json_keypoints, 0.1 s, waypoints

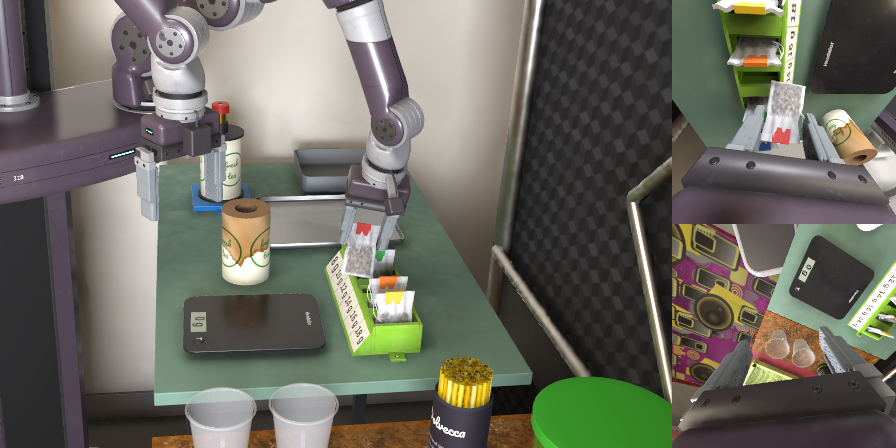R 344 48 281, 0 0 -100, 0 100 0, 94. L 372 381 135, -26 3 -96, -66 -73 16, 53. Base. Camera 1303 -617 793, -64 64 -42, 69 72 5
{"right": {"points": [344.1, 48.6, 401.3, 344.2, -8.6, 281.5, 344.2, 105.4, 281.2]}, "left": {"points": [403.5, 377.3, 250.9, 347.7, 354.1, 140.9, 396.2, 407.9, 129.4]}, "base": [0.0, 0.0, 0.000]}

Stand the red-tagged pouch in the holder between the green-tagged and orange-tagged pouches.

{"right": {"points": [344.1, 48.3, 401.4, 344.0, -8.9, 281.4, 344.0, 105.1, 281.3]}, "left": {"points": [426.8, 376.9, 241.2, 370.4, 371.5, 129.3, 412.2, 430.9, 129.0]}, "base": [0.0, 0.5, -0.001]}
